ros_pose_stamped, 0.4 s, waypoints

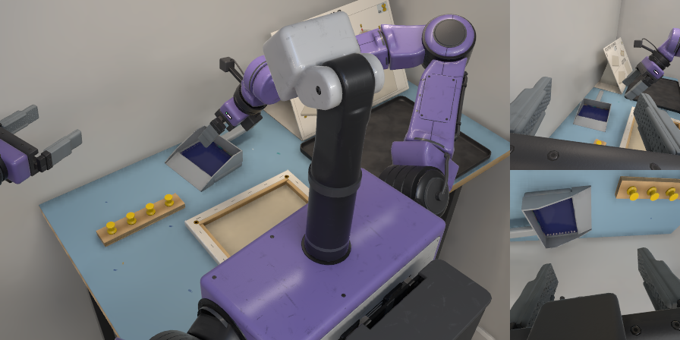R 519 -187 219, 56 15 -82, -19 98 5, 94. L 555 154 385, 28 -96 -7, -96 -27 -12, 94. Base. Camera -272 419 1005, 55 -49 -68, -67 -74 -1
right_pose: {position: {x: 0.5191, y: -0.1875, z: 0.2189}, orientation: {x: -0.083, y: 0.950, z: 0.053, w: 0.298}}
right_gripper: {position: 0.0940}
left_pose: {position: {x: 0.5553, y: 0.1540, z: 0.3846}, orientation: {x: 0.557, y: -0.473, z: 0.570, w: 0.375}}
left_gripper: {position: 0.0940}
base: {forward: 0.0000, left: 0.0000, turn_left: 0.000}

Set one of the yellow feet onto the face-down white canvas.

right_pose: {position: {x: 0.5241, y: -0.1791, z: 0.2085}, orientation: {x: -0.084, y: 0.957, z: 0.048, w: 0.273}}
right_gripper: {position: 0.0540}
left_pose: {position: {x: 0.5562, y: 0.1534, z: 0.3733}, orientation: {x: 0.574, y: -0.484, z: 0.550, w: 0.365}}
left_gripper: {position: 0.0540}
base: {forward: -0.0001, left: 0.0000, turn_left: 0.000}
